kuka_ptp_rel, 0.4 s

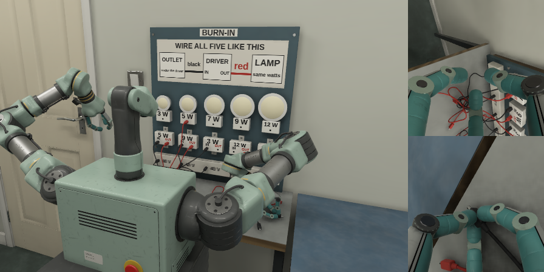R joints 108 27 -125 104 -143 133 113, 482 -308 15, 0 -72 -69, 0 69 -72, 5, tips 0 -8 143, 12 4 144, -11 4 144. L joints 138 72 -100 107 -122 113 19, 469 422 275, 55 0 -83, 77 37 51, 24, tips 0 20 146, 17 -10 147, -17 -10 147. Torso joints 197. Base. Camera -504 -367 583, 91 32 -28, 34 -94 2

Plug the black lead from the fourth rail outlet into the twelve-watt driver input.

R: PTP_REL {A1 3.35, A2 0.34, A3 0.16, A4 1.17, A5 1.35, A6 0.71, A7 -2.29}
R: GRIP(2.3)
R: SET_index({index_x -1.2, index_y 1.6, index_z -0.3})
L: GRIP(23.8)
